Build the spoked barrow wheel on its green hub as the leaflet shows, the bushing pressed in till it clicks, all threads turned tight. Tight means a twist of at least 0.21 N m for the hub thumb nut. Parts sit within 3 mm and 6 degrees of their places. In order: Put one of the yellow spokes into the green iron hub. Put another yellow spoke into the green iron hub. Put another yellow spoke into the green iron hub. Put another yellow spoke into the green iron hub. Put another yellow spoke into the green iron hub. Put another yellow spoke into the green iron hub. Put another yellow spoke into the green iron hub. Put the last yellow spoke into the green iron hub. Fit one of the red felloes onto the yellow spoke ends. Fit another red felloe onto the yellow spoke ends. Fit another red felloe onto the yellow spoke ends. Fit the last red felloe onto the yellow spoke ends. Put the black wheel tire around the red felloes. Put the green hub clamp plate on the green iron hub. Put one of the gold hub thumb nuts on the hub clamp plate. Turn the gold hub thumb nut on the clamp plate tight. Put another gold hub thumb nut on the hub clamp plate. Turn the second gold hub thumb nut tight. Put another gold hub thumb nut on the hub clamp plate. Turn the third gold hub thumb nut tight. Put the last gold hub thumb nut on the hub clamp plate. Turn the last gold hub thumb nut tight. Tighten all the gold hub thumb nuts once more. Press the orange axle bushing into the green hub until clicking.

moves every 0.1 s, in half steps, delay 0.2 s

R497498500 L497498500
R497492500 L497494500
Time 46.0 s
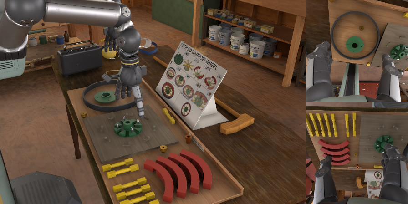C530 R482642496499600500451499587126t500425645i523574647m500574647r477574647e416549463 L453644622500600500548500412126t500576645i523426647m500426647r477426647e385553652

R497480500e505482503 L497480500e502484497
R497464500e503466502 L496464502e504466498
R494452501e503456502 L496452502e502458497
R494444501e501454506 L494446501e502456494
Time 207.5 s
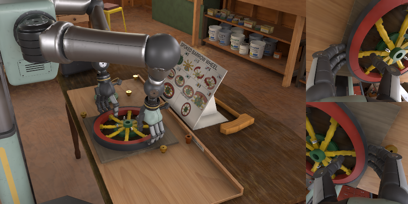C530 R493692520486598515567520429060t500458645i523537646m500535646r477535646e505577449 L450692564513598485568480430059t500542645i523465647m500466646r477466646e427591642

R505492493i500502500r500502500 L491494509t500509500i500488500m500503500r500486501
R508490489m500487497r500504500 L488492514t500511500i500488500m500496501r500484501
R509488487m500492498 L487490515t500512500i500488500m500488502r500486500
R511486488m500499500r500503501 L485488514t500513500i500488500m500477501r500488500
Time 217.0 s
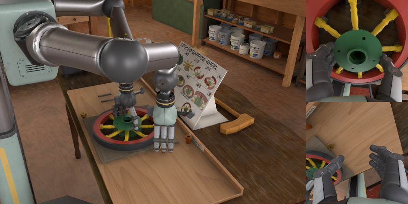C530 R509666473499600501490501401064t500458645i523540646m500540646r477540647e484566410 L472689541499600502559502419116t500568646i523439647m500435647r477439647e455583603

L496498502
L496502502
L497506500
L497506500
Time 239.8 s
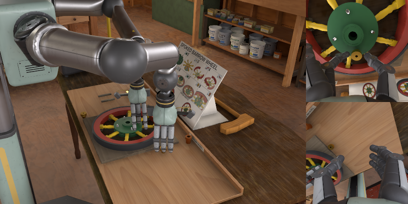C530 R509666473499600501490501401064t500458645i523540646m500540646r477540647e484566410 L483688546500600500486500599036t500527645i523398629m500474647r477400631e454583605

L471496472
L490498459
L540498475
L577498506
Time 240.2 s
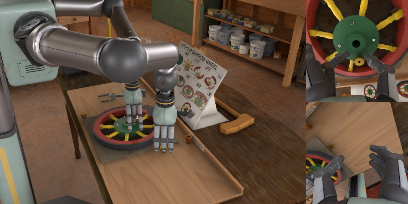C530 R509666473499600501490501401064t500458645i523540646m500540646r477540647e484566410 L478687541500600500486500599036t500527645i523398629m500474647r477400631e455584603

L569496551e496484517
L514500576t500489498
L450500560t500495499
L411498508t500498500
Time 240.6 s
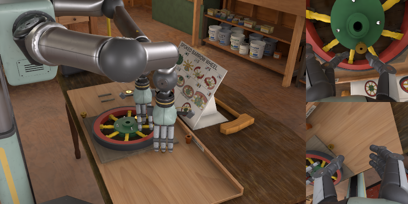C530 R510666473499600501490501401064t500458645i523540646m500540646r477540647e485565410 L488687549500600501486499599038t500529645i523398629m500474647r477400631e454582606

L429496447
L481498420m500513498
L548498443m500505499e523500433
L584500496m500502500e512490462
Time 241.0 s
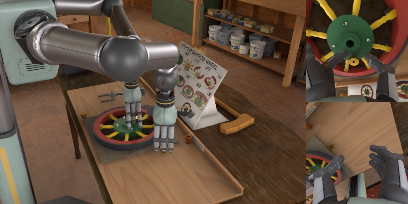C530 R509666473499600501490501401064t500458645i523540646m500540646r477540647e484565410 L478687542501600500486500599037t500527645i523398629m500472647r477400631e454584604

L571496553e497488515
L519498577t500489498e480488559
L448502559t500495499e476496569
L412498506e486504537
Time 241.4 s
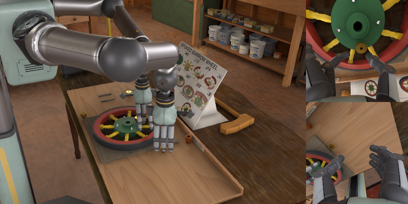C530 R510666473498600501490501401064t500458645i523540646m500540646r477540647e485565410 L488687549500600500486499599037t500529645i523398629m500474647r477400631e454582606

L429498447e507514480
L473500420t500501500m500513498e523512433
L544498445
L583498497m500501500
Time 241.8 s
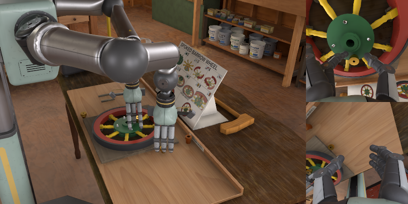C530 R509666473499600501490501401064t500458645i523540646m500540646r477540647e484566410 L478687542501600500486500599037t500527645i523398629m500473647r477400631e455584604

L571496555t500498500
L546498587t500492499
L458504559
L414496503e485498538
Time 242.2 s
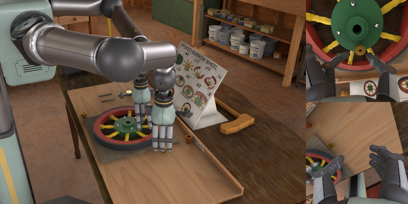C530 R510666473499600501490501401064t500458645i523540646m500540646r477540647e485565410 L488688550500600500485499599038t500530645i523398629m500474647r477400631e454583606

L425496447t500499500e507508480
L466500420m500513498e523512433
L543496442m500506499e523504430
L582500495m500502500e513496458
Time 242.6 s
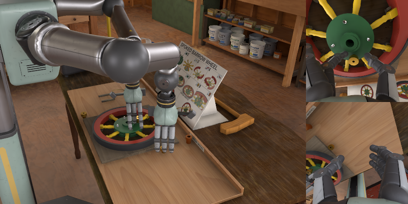C530 R509666473499600501490501401064t500458645i523540646m500540646r477540647e484566409 L478687542501600500486500599037t500528645i523398629m500473647r477400631e455584604

L571498553
L527496580t500489498m500499500
L451502559t500494499r500497497
L412496504t500498500
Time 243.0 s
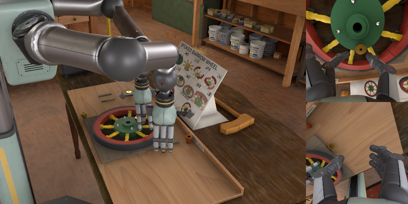C530 R510667473498600501490501401064t500458645i523540646m500540646r477540647e485565410 L488688550499600500486499599038t500530645i523398629m500475647r477399631e454583606

L425498447
L448502407m500503499e524512431
L515496427
L571494487
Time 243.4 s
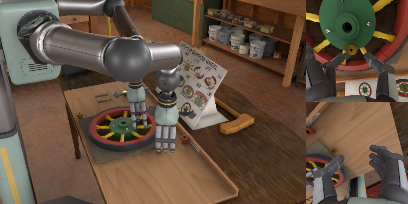C530 R510666473499600501490501401064t500458645i523540646m500540646r477540647e484566409 L479688543500600500485500599035t500528645i523398629m500476646r477400631e455584604

L542498520t500492498
L484502543
L468500531t500498499
L480496511
